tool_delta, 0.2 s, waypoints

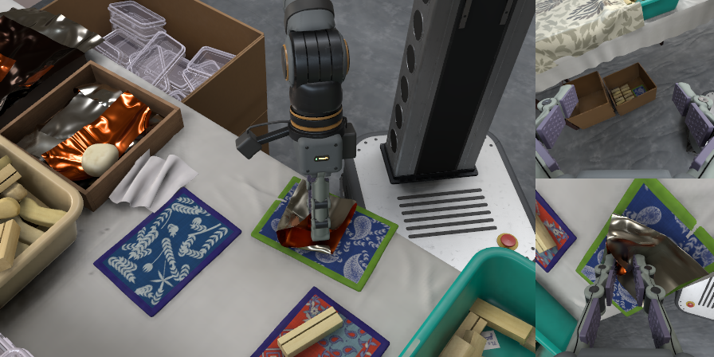R 48 675 441, 3 93 -36, -9 36 93, 19. L 752 534 403, -76 44 -48, -48 12 87, 106. Camera 1443, -2 79 61, 100 3 0

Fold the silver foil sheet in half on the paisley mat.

R500503501497500500495 L500500500
